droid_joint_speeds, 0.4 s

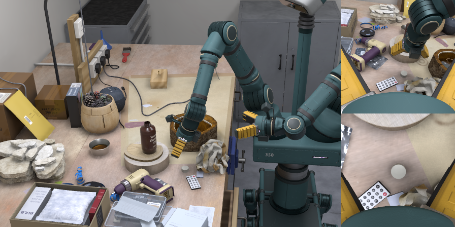R joints 14 8 -18 122 -53 46 -75, 354 -488 1010, -10 -36 -93, -99 16 5, 87. L joints -26 40 7 97 83 56 53, 471 -250 1202, -18 -98 -9, -98 18 0, 87. Torso joints 98. Camera 1993 -215 2120, -85 -16 -50, -16 99 -4

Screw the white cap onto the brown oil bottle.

[0.30, 0.05, 0.09, -0.08, 0.97, -0.19, -1.02, 0.00, 0.00, 0.00, 0.00, 0.00, 0.00, 0.00, 0.00, 0.00, 0.000]
